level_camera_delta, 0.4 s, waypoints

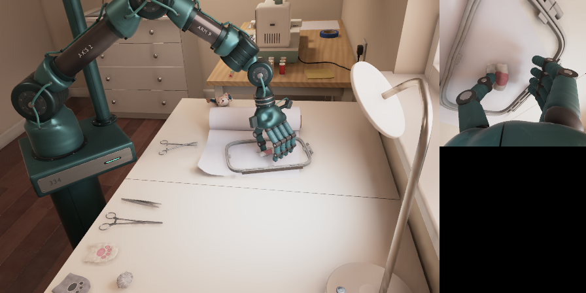R 123 606 937, 13 98 -16, 63 -20 -75, 65, tips 0 -42 144, 35 41 146, 12 41 147, -12 41 147, -35 40 146. Camera 634, -4 53 85, 100 7 0

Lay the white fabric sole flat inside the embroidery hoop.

R490501510501500501502t500497500i500500500m500500500r500501500l500500500
